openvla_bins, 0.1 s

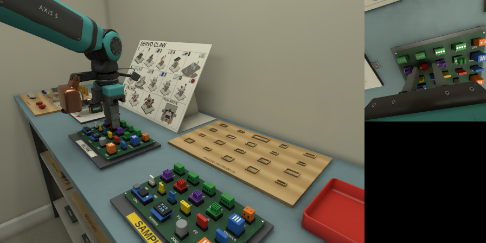R -214 2 705, 1 93 38, 66 28 -70, 35. Camera 313, 0 -93 -38

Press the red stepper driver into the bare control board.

128 121 125 128 128 128 80
